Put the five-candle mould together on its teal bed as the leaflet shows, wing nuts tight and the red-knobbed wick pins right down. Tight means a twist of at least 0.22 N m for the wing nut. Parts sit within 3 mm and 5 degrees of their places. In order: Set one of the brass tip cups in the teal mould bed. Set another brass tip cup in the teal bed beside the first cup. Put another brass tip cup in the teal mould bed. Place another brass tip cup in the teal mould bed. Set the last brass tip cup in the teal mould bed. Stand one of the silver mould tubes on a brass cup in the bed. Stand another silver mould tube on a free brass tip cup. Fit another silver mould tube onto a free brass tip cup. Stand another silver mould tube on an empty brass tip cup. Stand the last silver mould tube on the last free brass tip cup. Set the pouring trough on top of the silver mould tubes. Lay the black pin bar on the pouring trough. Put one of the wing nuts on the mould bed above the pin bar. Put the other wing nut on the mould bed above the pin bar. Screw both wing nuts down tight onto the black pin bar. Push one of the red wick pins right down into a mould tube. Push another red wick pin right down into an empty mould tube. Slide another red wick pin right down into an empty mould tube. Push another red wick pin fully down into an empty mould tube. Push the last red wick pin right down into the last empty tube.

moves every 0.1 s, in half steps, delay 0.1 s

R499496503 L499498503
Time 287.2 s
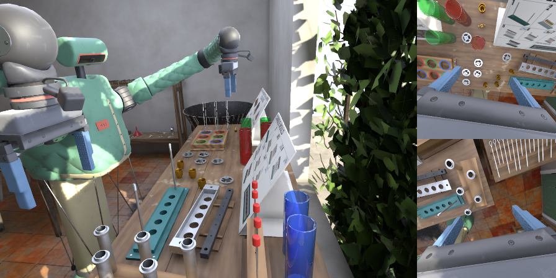C519 R437547338500600500473500404110e320539348 L521543513500600500473500404110e493506636

R497492503 L499492503
R497482503e510478499 L497482503e506490487
R499466503e510462499 L497468503e506474487
R499452504e510450499 L497454503e506462487
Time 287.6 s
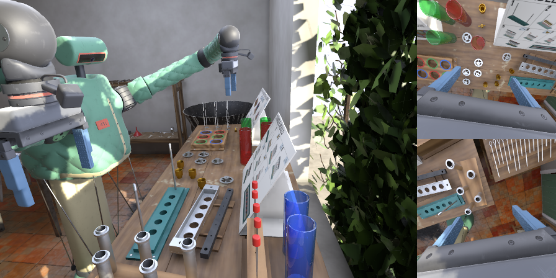C519 R437546338500600500473500404110e320538348 L521542513500600500473500404110e493505636

R497444505e513446500 L497446505e504458486
R497444505e513448500 L499446504e504460486
R499452503e513454500 L499454503e506466485
R499458503e512454498 L498456501e506466485
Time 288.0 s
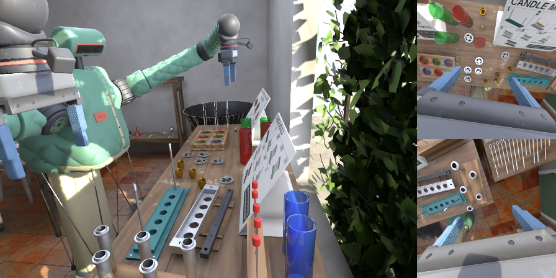C519 R437534338500600500473500404110e320528348 L521531513500600500473500404110e493495636

R499460503e510454499 L499462503e506466487
R497456503e510452499 L499458503e506464487
R497454503e510450499 L497456503e506462487
R497454505e510450499 L497454503e506462487
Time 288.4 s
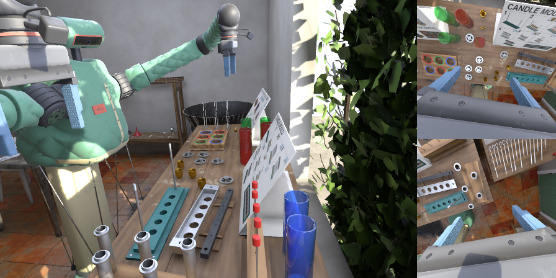C519 R437526338500600500473500404110e320520348 L521522513500600500473500404110e493487636

R499452504e511448501 L497452505e506460487
R499452503e510448499 L499454504e506460487
R497462503e508452499 L499464503e506464487
R497476503e508464499 L499478503e508476487
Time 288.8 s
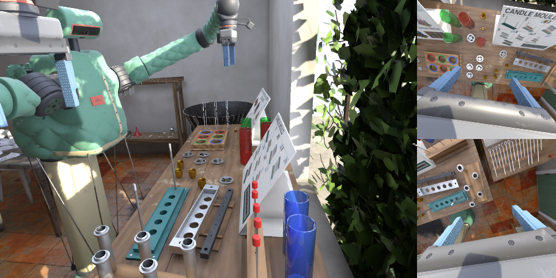C519 R437517338500600500473500404110e320510348 L521513513500600500473500404110e493477636

L497490503
hold
hold
hold
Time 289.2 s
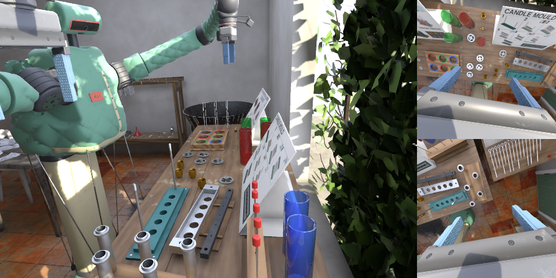C519 R437516338500600500473500404110e319507348 L521512513500600500473500404110e494474636

hold
L510506505500500500460
L527520506500502500460
L551542506500504500460
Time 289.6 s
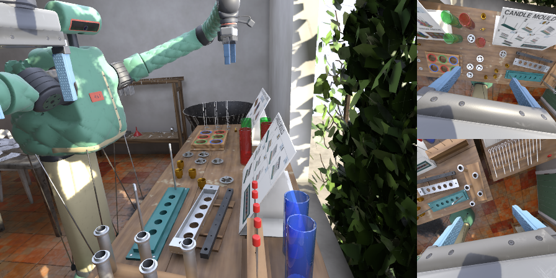C519 R437515338500600500473500404110e319507348 L522513513500600500472500404110e494474636

R501496504 L568558507498504501460
L578568507497504499472
L581568509499506498500e519542475
L579568509499506498500e519538468
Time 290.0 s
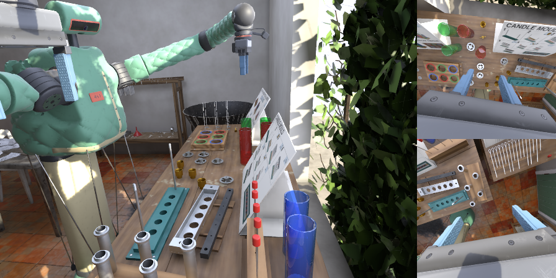C519 R437515338500600500473500404110e320507348 L535524514500600500470500405056e497482635

L576564506499506498500e520540466
L578566507499506498500e521542461
L580568507499506498500
L581570509
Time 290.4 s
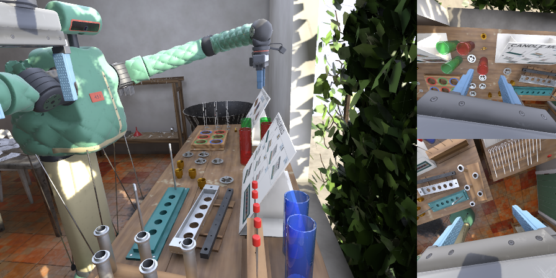C519 R437515338500600500473500404110e319507348 L555541515500600500465500406056e500489631

L578572507500504500500
L568578509499504498500
L553586507499504498500
L533594504e514552466
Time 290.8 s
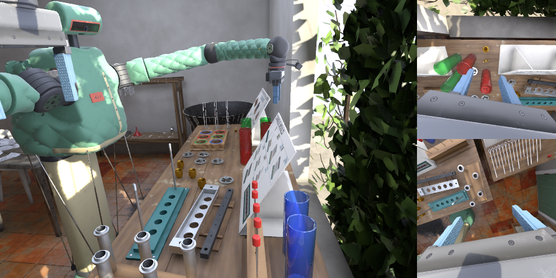C519 R437515338500600500473500404110e320507348 L571558516499600500462500407056e503499625

L516602503499502498500e513550468
L505606503
L501606504
L499604503
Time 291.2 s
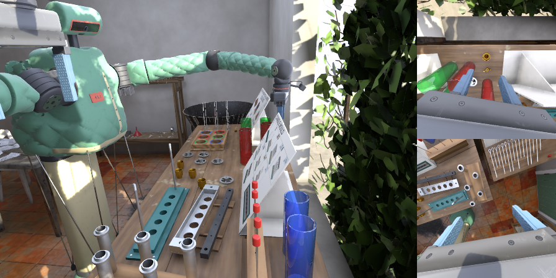C519 R437515338500600500473500404110e319507348 L575580516500600500461500408056e505509622

L499604503
L498600501
L499590503
L497570503
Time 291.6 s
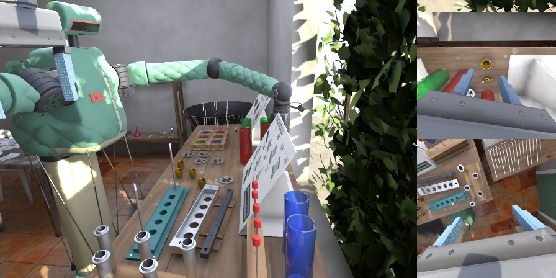C519 R437515338500600500473500404110e319507348 L575600516500600500461500408056e506520621

L496548501
L496528501
L497516503
hold
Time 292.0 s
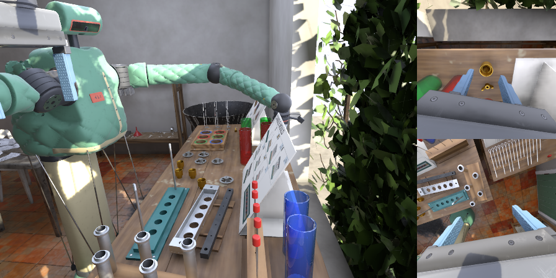C519 R437515338500600500473500404110e319507348 L575612516500600500461500408056e506527620

L499498503
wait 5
L497494505
Le504502480
hold
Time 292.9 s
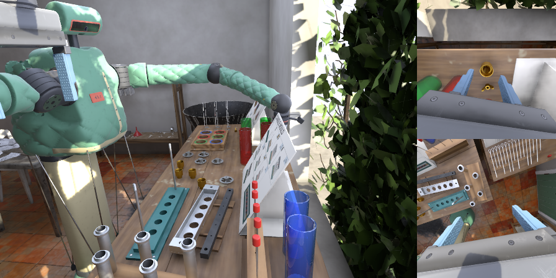C519 R437515338500600500473500404110e319507348 L575613516500600500461500408056e506527620

hold
hold
L499512503
L499528503
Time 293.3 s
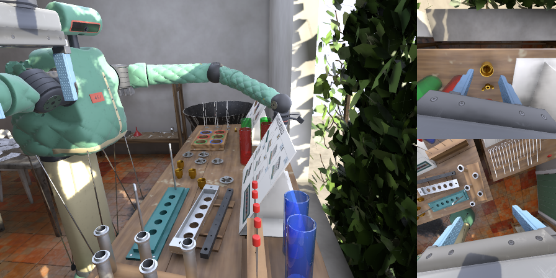C519 R437515338500600500473500404110e319507348 L575613516500600500461500408056e506526620

L499536503
L499532503
L499524503
L499514503
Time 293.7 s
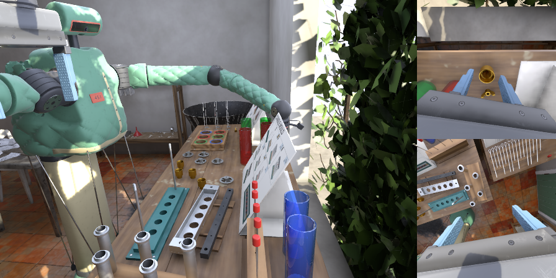C519 R437515338500600500473500404110e320507348 L575621516500600500461500408056e506530618

hold
hold
L497496503500500500466
hold
L499498503
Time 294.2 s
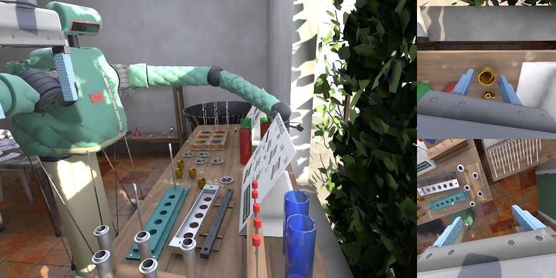C519 R437515338500600500473500404110e319507348 L575622516500600500461500408056e506531618

hold
hold
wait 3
L499480503
L499456503
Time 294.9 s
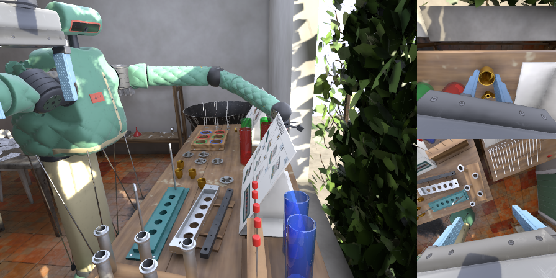C519 R437515338500600500473500404110e320507348 L575622516500600500461500408033e506531618

L499422503
L499398503
L499382503e504448492
L496386501e502448487
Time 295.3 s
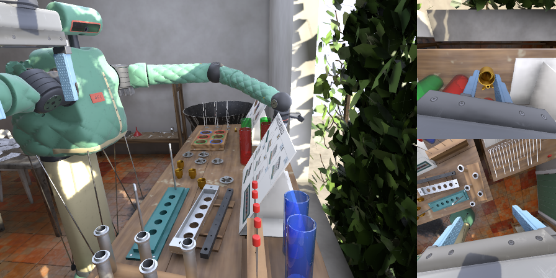C519 R437515338500600500473500404110e319508348 L575608516500600500461500408033e506524621

Re515484499 L497382499500498500500
L492388496500496500500
L484388491500492500500
L475394487501486502500
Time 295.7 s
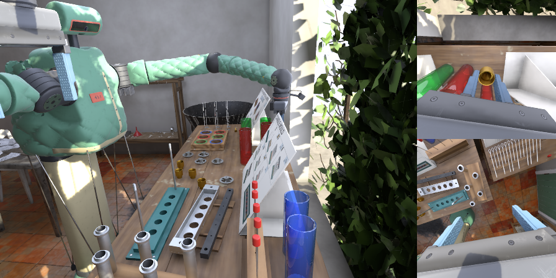C519 R437515338500600500473500404110e319506348 L574584515501600500463500407033e505511622

L467392477500480500500
L459396472500476500500
L448408465500472500500
L440424459499468503500
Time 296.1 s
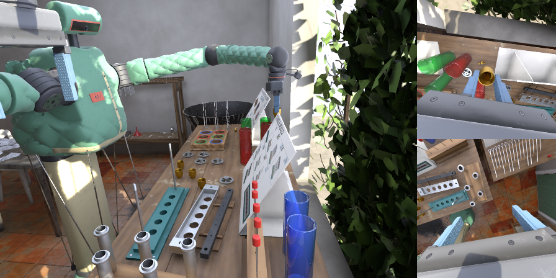C519 R437515338500600500473500404110e319507348 L568562510501600500476500403033e504501622

L436452454498464501500
L434478455500462500500
L434498455500462500500
L434510455501464502500
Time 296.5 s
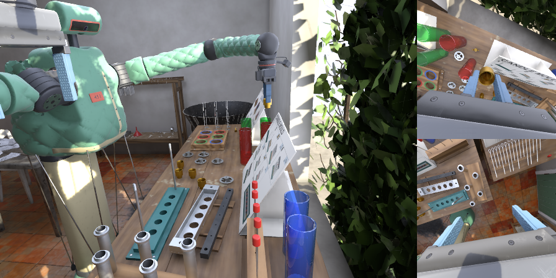C519 R437515338500600500473500404110e319507348 L555552501500600500501500400033e503494618

L434520455499464503500e506504456
L433524453498462501500e506502454
L434526455500462500500
L432528453500462500500
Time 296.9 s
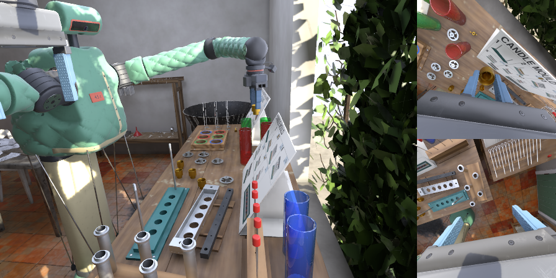C519 R437515338500600500473500404110e319507348 L541556490500600500529500404033e504493612

L434530455500464500500
L432532453500462500500
L432532453500462500500
L434530455498464501500
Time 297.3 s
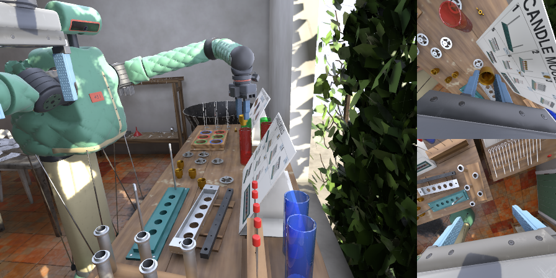C519 R437515338500600500473500404110e319507348 L527563479500600500554500416033e505494604

L434530455498464501500e501506441
L434528455500462500500e500506437
L432528453500462500500e500512430
L432530453500462500500
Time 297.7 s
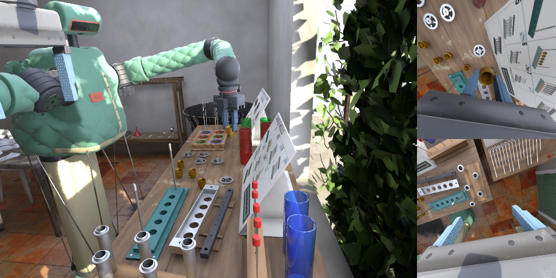C519 R437515338500600500473500404110e319507348 L513570469500600500575500434033e505494595

L432530453500462500500
L434528455498464501500
L434530455498464501500
L435530457500462500500
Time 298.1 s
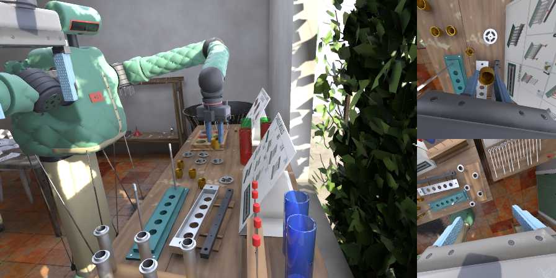C519 R437515338500600500473500404110e319507348 L499578458500600500591500458033e504496583

L432530453500462500500
L433530453500464500500
L434530455500462500500e485512423
L434530455500462500500e483514424
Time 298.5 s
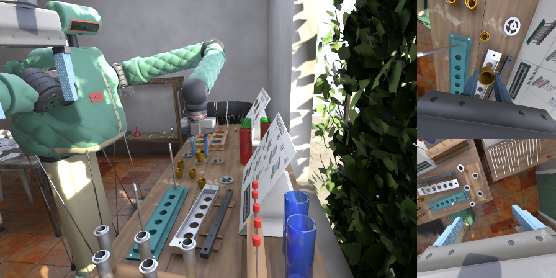C519 R437515338500600500473500404110e320506348 L485585448500600500599500484033e503498570

L434526455498464501500
L435530457498464501500
L433530453500462500500
L433530453500462500500
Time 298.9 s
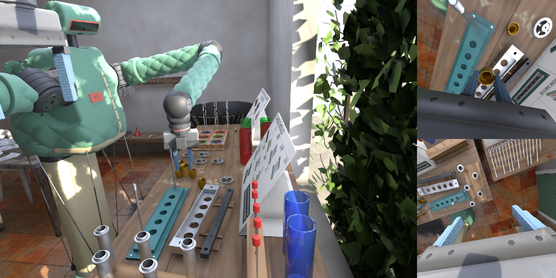C519 R437515338500600500473500404110e320506348 L471592437499600500599501512033e499500556

L434530455499464498500
L438532460499466498500
L451530468500474500500
L468526479498482501500
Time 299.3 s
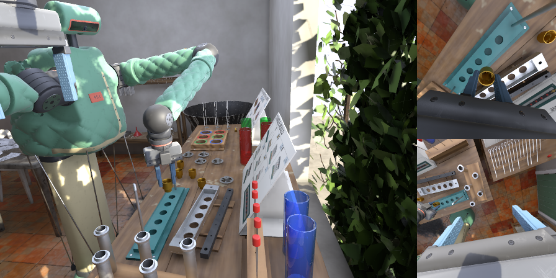C519 R437515338500600500473500404110e320506348 L457600427500600500592500539033e494503542

L485518492498490501500
L494510500
L497504503
hold
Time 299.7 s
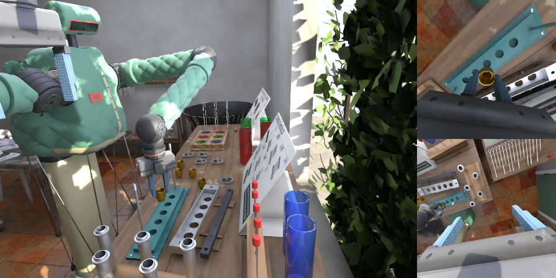C519 R437515338500600500473500404110e320506348 L453605424499600500588501547033e492506537

L498496501
hold
hold
hold
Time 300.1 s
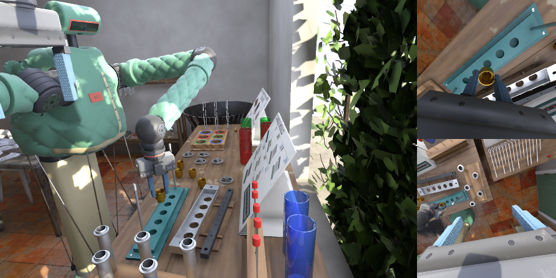C519 R437515338500600500473500404110e320506348 L453606424499600500589501546033e492507537

hold
hold
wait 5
L497508505
L497518505
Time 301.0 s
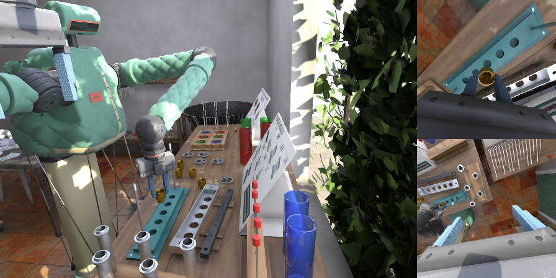C519 R437515338500600500473500404110e320506348 L453606424499600500589501546033e492507537

L497526505
L497528505
L498530507
L499530504
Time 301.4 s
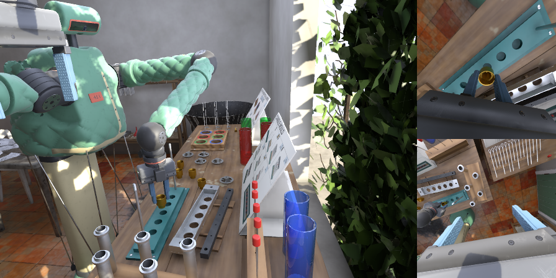C519 R437515338500600500473500404110e320506348 L453611424499600500589501546033e492510537

L499528503
L499526503
L499520503e492520484
L499514503
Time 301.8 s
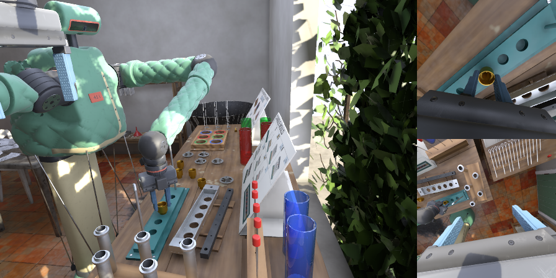C519 R437515338500600500473500404110e320506348 L453619424499600500589501546033e492514536

hold
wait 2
L497500503500500500514
hold
hold
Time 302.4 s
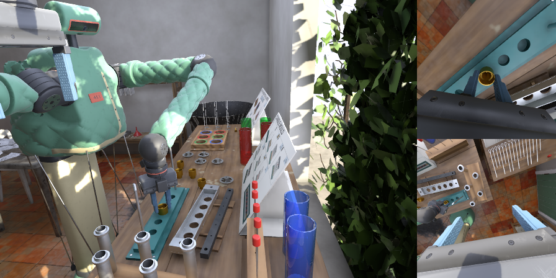C519 R437515338500600500473500404110e320506348 L453620424500600500589500546033e492514535

hold
L499496503
hold
hold
R502502518500506500460 L499478503
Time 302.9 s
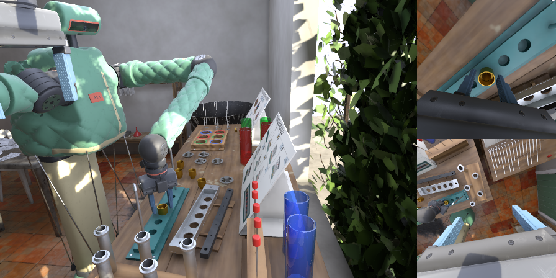C519 R437515338500600500473500404110e320506348 L453621425500600500589500546047e492515535

R510512535500512500460 L499456504
R518522561500522500460 L502428518
R525530582500532500461 L504410537500502500500
R529534594500536500500 L505402551500504500500
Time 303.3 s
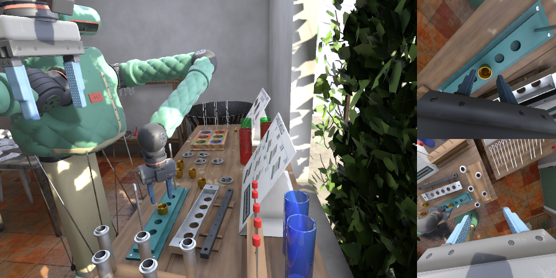C519 R440520347500600500461500408064e321506348 L453610427500600500589500546047e493510538

R530538595500536500500e527480499 L508402561500506500500
R530540595500536500500 L508404563500506500500
R531538593499536498500 L506406563503506501500
R531540593501536497500 L505408566503506501500
